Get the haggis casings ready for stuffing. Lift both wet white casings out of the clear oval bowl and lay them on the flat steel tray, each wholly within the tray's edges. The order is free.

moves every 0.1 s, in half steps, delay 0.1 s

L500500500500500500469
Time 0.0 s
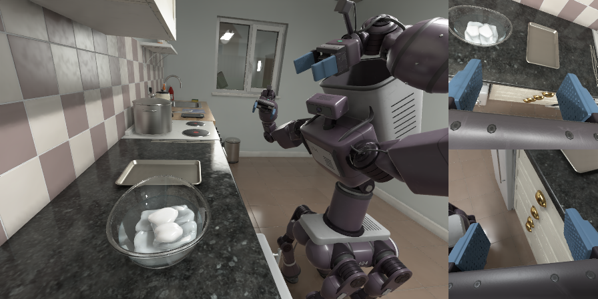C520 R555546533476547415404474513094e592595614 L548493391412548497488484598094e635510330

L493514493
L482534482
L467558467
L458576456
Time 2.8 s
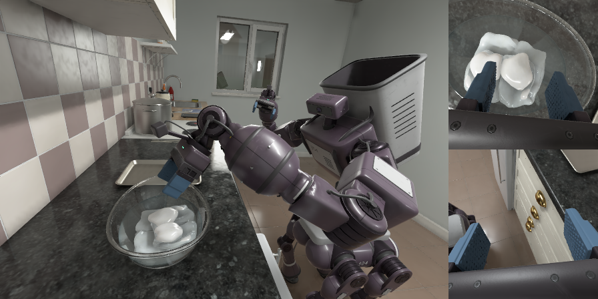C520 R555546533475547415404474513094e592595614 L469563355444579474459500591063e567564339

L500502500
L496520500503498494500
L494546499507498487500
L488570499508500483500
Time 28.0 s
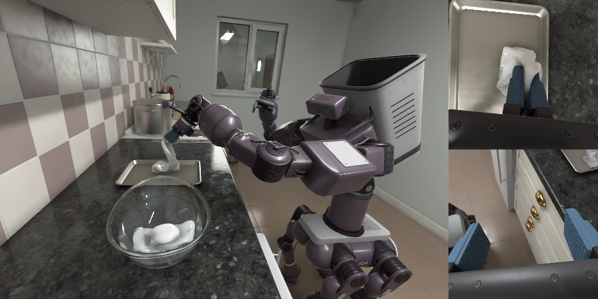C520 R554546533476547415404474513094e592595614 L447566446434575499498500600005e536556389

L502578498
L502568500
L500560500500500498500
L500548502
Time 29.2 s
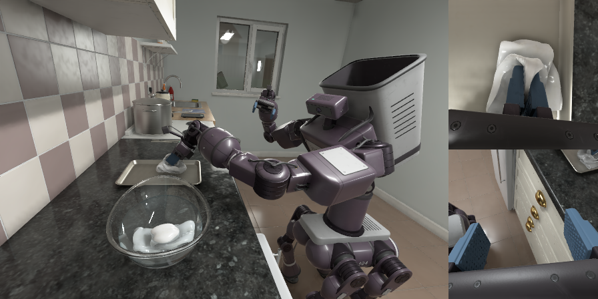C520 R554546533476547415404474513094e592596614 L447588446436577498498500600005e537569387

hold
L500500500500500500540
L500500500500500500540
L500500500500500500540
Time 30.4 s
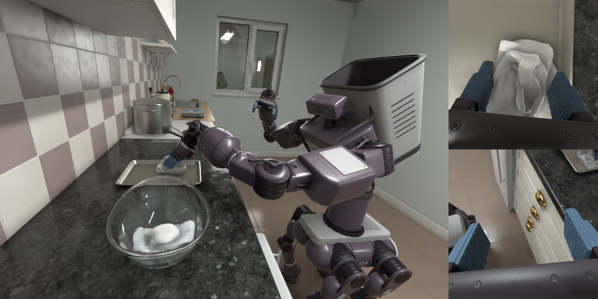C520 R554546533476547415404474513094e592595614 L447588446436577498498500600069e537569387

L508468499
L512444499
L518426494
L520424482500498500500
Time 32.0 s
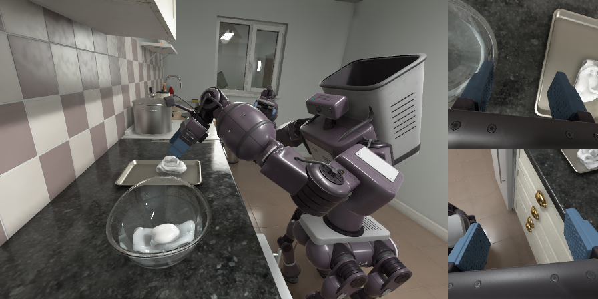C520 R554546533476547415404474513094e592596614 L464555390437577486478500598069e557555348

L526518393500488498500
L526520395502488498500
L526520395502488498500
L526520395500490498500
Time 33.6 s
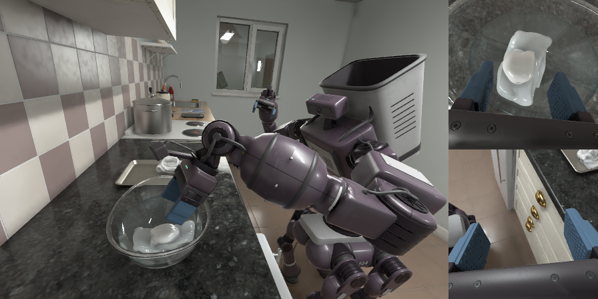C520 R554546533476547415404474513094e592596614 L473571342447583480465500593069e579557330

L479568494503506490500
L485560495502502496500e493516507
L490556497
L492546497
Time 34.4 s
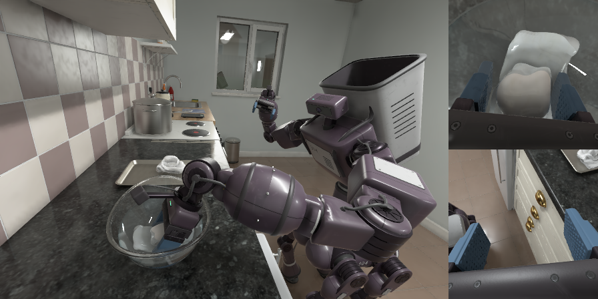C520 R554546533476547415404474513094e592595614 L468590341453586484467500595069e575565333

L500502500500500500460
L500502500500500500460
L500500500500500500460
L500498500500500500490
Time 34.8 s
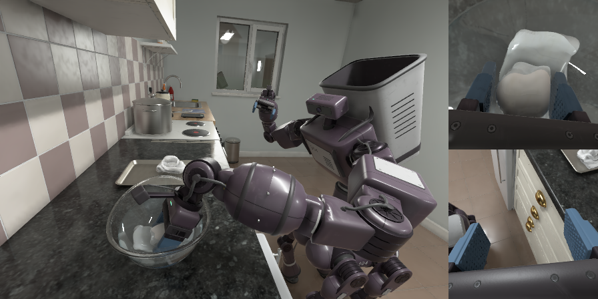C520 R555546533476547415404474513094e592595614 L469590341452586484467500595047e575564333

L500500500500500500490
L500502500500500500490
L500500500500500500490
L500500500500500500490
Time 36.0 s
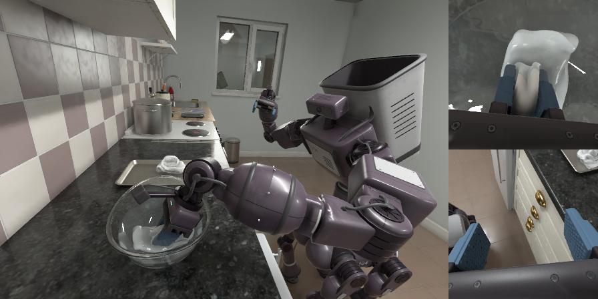C520 R555546533476547415404474513094e592595614 L469590341452586484467500595022e575564333

L500500500500500500490
L500502500500500500490
L500500500500500500491
L500500500500500500494
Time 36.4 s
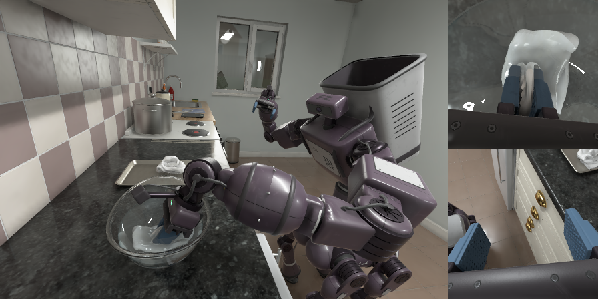C520 R555546533476547415404474513094e592595614 L469590341452586484467500595013e575564333

L500500500500500500494
hold
hold
hold
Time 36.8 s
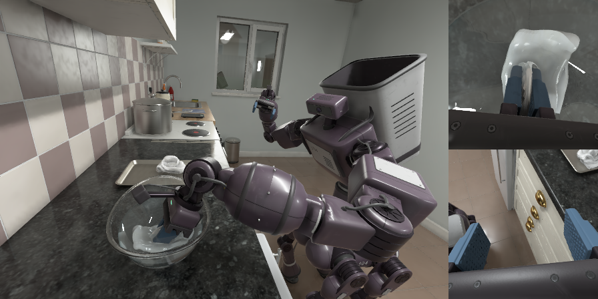C520 R555546533476547415404474513094e592595614 L469590341452586484467500595008e575564333

hold
hold
hold
hold
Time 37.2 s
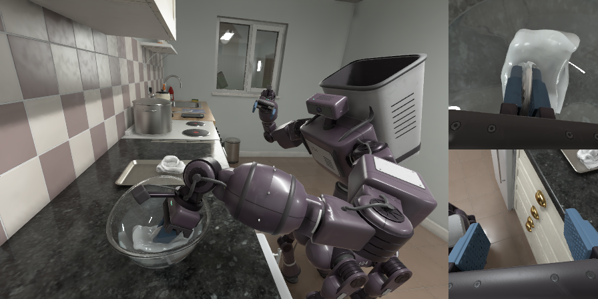C520 R555546533476547415404474513094e592595614 L469590341452586484467500595008e575564333

hold
hold
hold
hold
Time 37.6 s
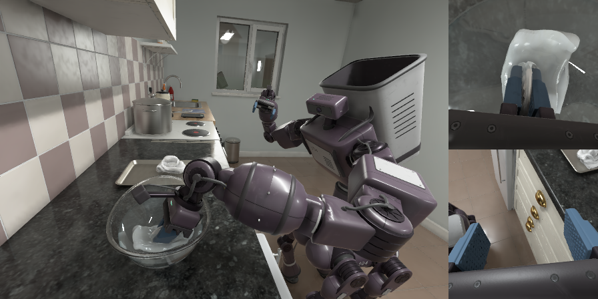C520 R555546533476547415404474513094e592595614 L469590341452586484467500595008e575564333

hold
hold
hold
hold
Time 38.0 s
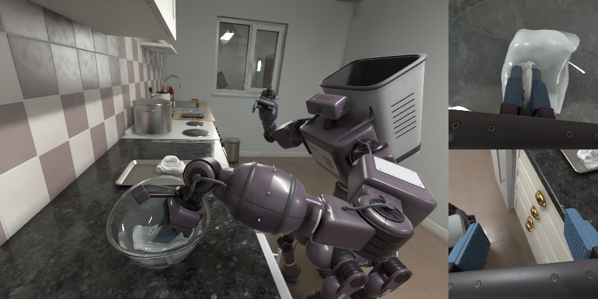C520 R555546533476547415404474513094e592595614 L469590341452586484467500595008e575564333

hold
hold
hold
hold
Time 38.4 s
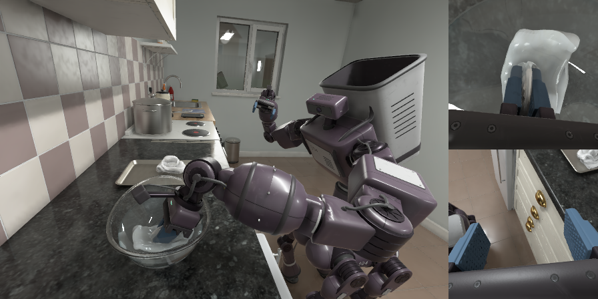C520 R555546533476547415404474513094e592595614 L469590341452586484467500595008e575564333

hold
hold
hold
hold
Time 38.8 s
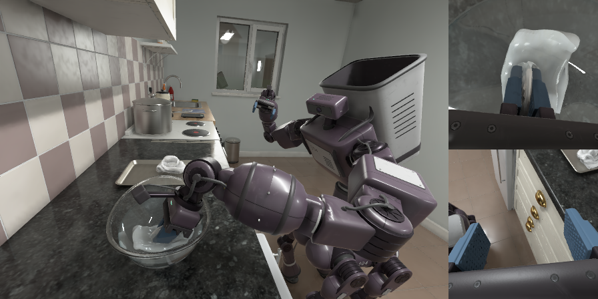C520 R555546533476547415404474513094e592595614 L469590341452586484467500595008e575564333

hold
hold
hold
hold
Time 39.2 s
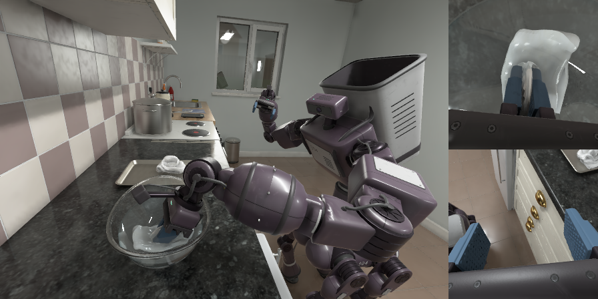C520 R555546533476547415404474513094e592595614 L469590341452586484467500595008e575564333

hold
hold
L498496498
L498474498498500502500
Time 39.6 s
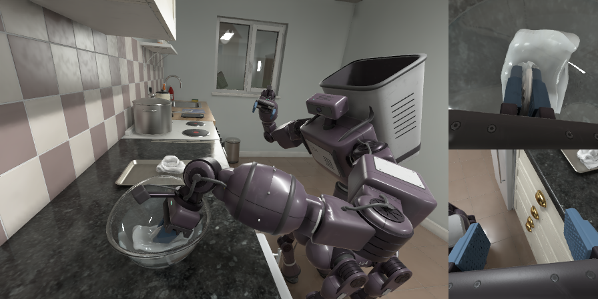C520 R555546533476547415404474513094e592595614 L469589341452586484467500595008e575564333

L496450498497500506500
L498428500497500510500
L498420500497502510500
L498414500497502510500
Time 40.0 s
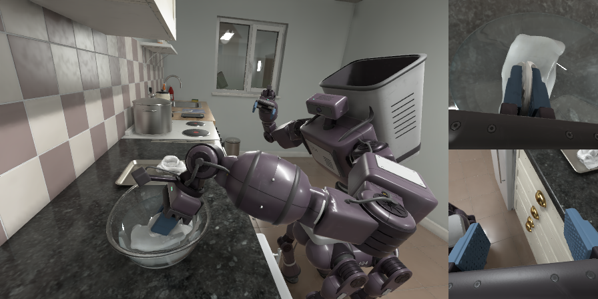C520 R555546533475547415404474513094e592595614 L468577341447583482468500595008e575560333

L498408502497504510500
L503400506497506510500
L505394510497508510500
L505392512497510510500
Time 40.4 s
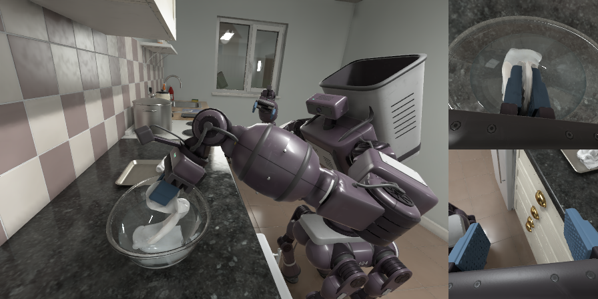C520 R554546533476547415404474513094e592595614 L468559341442579482471500596008e574555333

L505392510497510508500
L507390509499510508500
L507390511499512508500e489454513
L507390511499512510500e489452515
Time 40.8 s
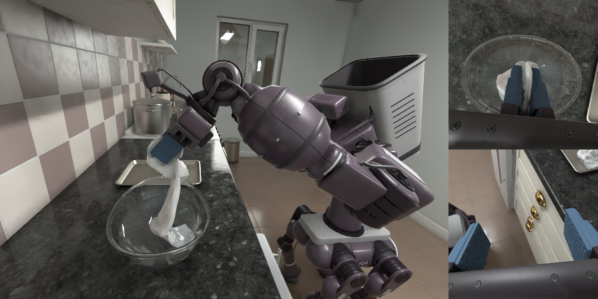C520 R554546533476547415404474513094e592595614 L469536343436575486478499598008e572547335

L505390512497510510500
L505392512497510508500
L505400510497510508500
L505418508499508508500
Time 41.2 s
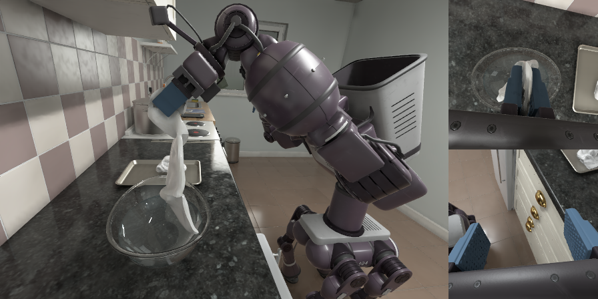C520 R554546533476547415404474513094e592595614 L470511346429570491487500599008e568535341

L505438506499506506500
L502466504
L500488502
hold
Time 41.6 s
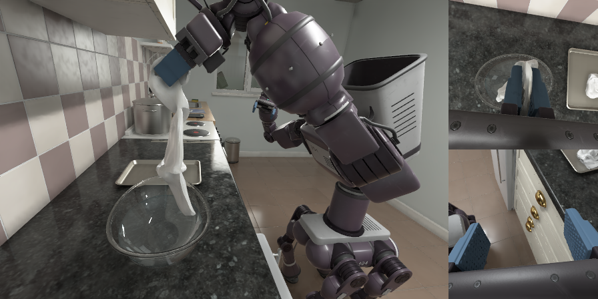C520 R555546533475547415404474513094e592595614 L471503347427568492489500599008e567531343

hold
hold
hold
hold
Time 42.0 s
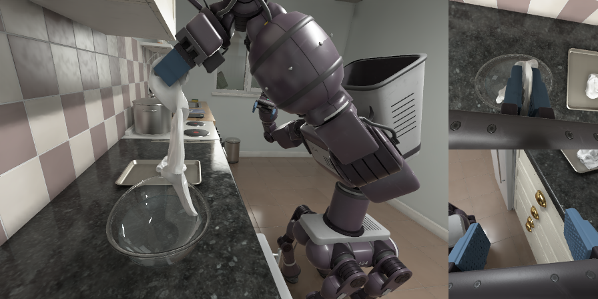C520 R555546533475547415404474513094e592595614 L471503347427568492489500599008e567531343

hold
hold
hold
hold
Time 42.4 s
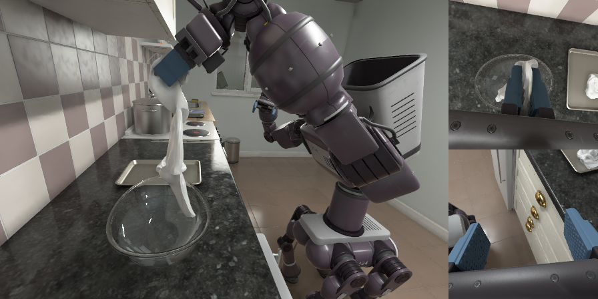C520 R555546533476547415404474513094e592595614 L471503347427568492489500599008e567531343

hold
hold
hold
hold
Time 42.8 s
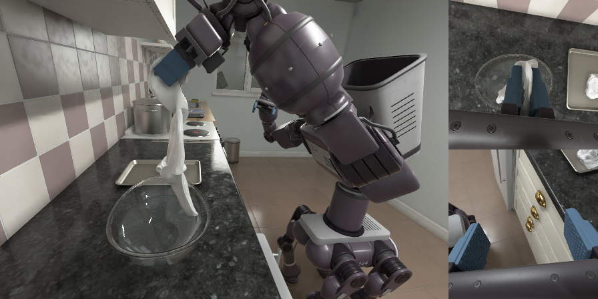C520 R554546533476547415404474513094e592595614 L471503347427568492489500599008e567531343

hold
hold
hold
hold
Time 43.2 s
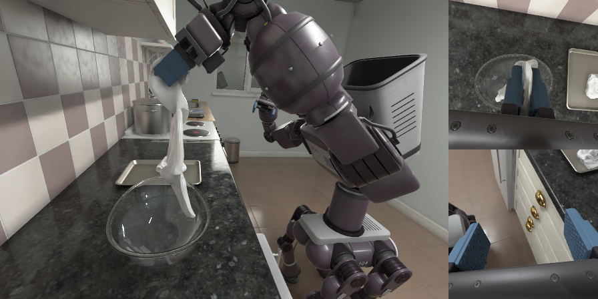C520 R554546533476547415404474513094e592595614 L471503347427568492489500599008e567531343

hold
hold
hold
hold
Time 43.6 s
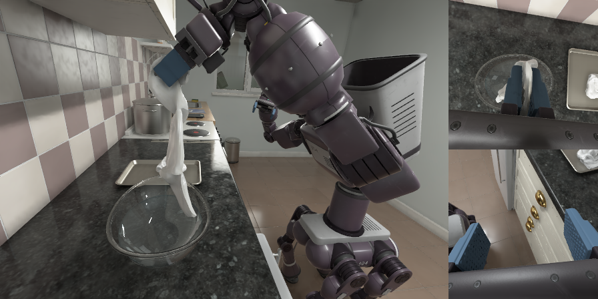C520 R554546533476547415404474513094e592595614 L471503347427568492489500599008e567531343

hold
hold
hold
hold
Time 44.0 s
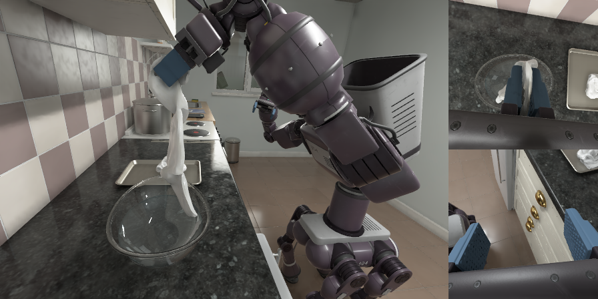C520 R554546533476547415404474513094e592595614 L471503347427568492489500599008e567531343

hold
hold
hold
hold
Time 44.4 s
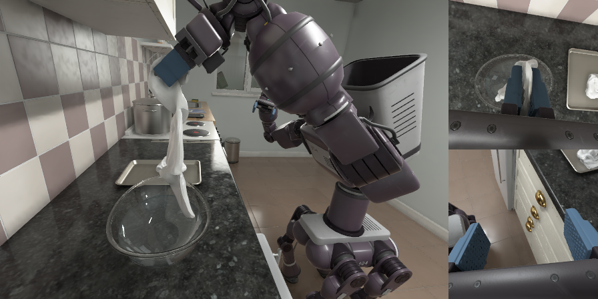C520 R554546533476547415404474513094e592595614 L471503347427568492489500599008e567531343

hold
hold
hold
hold
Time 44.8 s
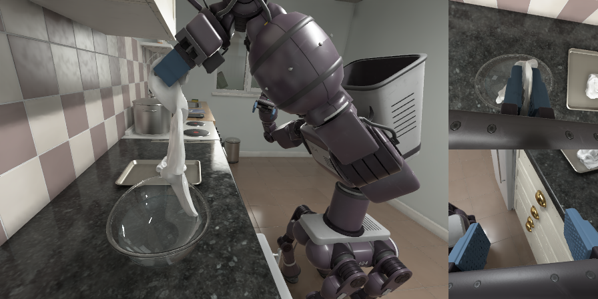C520 R554546533476547415404474513094e592595614 L471503347427568492489500599008e567531343

hold
hold
hold
hold
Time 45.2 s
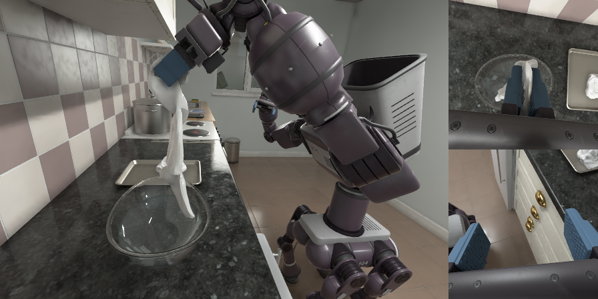C520 R554546533476547415404474513094e592595614 L471503347427568492489500599008e567531343

hold
hold
hold
hold
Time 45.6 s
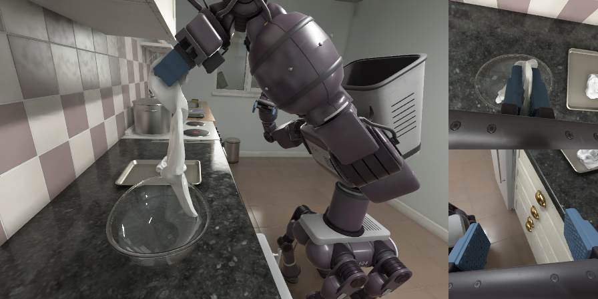C520 R554546533476547415404474513094e592595614 L471503347427568492489500599008e567531343

L502498518
L504496538
L504496558500502502500
L503496568500502504500
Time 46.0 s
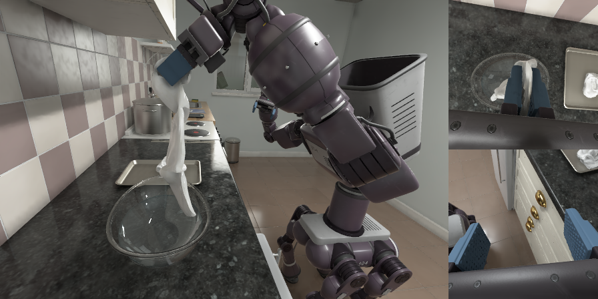C520 R554546533476547415404474513094e592595614 L471502354427568492490500599008e566532344

L502498580500502504500
L501496592500502504500
L498498601498504504500
L492500603499504506500e474496527
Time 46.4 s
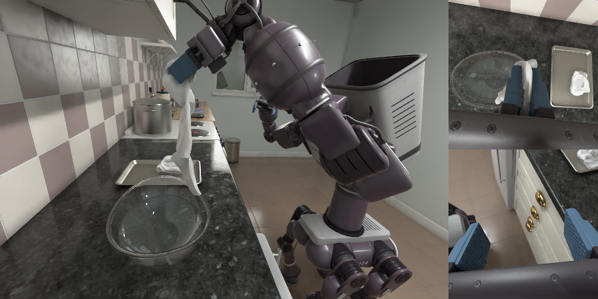C520 R554546533476547415404474513094e592595614 L472502372425565493491500600008e562532347

L482506604501504506500
L472510605501504506500
L462518604501504506500
L451526597501504508500
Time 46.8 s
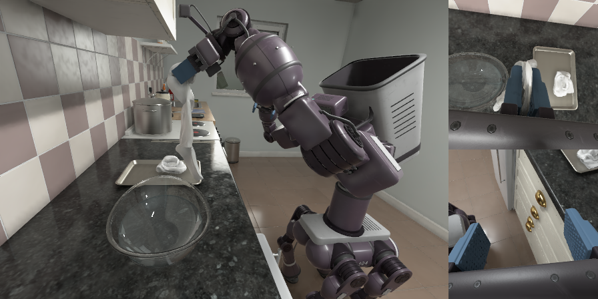C520 R554546533476547415404474513094e592595614 L467504391422562495494500600008e557532353

L436532589501504508500
L425534580501504506500
L419532574498504504500
L416532566
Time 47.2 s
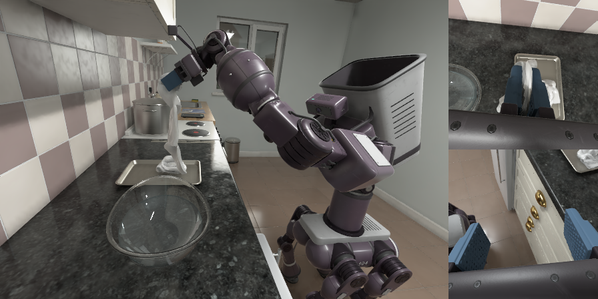C520 R554546533475547415404474513094e592595614 L451511411419559497497500600008e545535370

L413534561500502504500
L411540555
L416544548500502502500
L428548541
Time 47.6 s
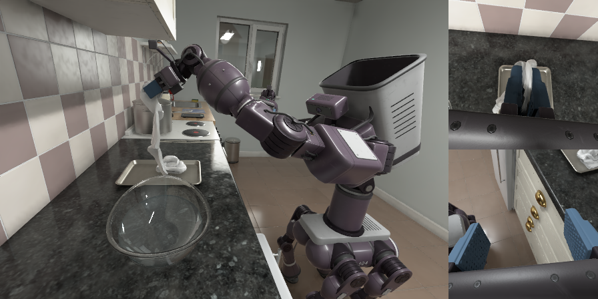C520 R554546533476547415404474513094e592595614 L433520423418558498498500600008e538535388

L448554527
L469560515
L490568503500500498500
L504574500501500494500
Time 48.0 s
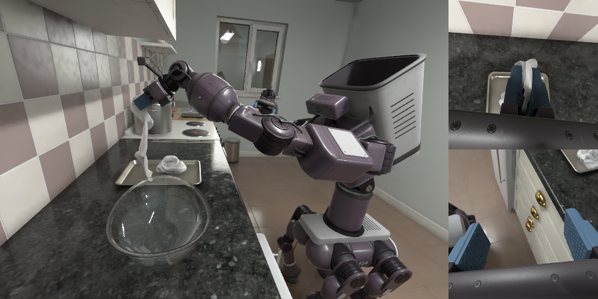C520 R554546533476547415404474513094e592595614 L426532427419558498498500600008e536540395

L514578497501500492500
L518580494501500490500
L522584494501500488500
L522586496501500488500e507540467
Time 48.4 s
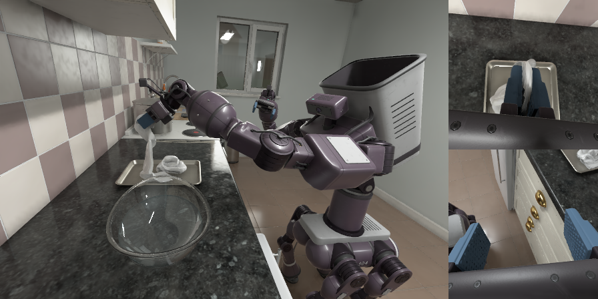C520 R554546533476547415404474513094e592595614 L430549427423564499498500600008e536550388

L522586496499500488500
L520584496499500488500
L518586496501500488500
L516582496501500488500
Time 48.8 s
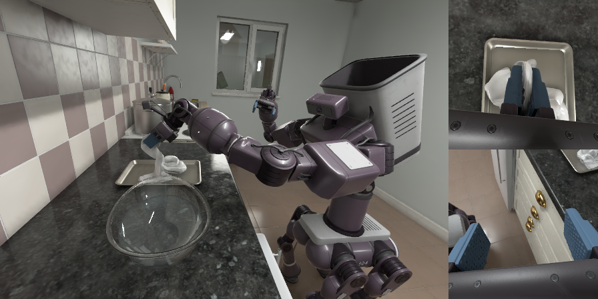C520 R555546533476547415404474513094e592595614 L433565426428569498498500600008e537556384

L516576496501500488500
L514568499501500490500
L510562501501500490500
L508554501
